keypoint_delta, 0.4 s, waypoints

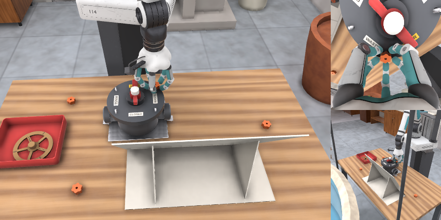R -30 597 619, 0 100 0, 12 0 99, 35, tips 0 -26 147, 24 -8 147, 15 20 147, -15 20 147, -24 -8 147. Camera 724, 1 76 65, 100 -1 0

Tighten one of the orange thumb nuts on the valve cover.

R500502500509499526493499474t500512498i489504497m492490497r507490497l509503497
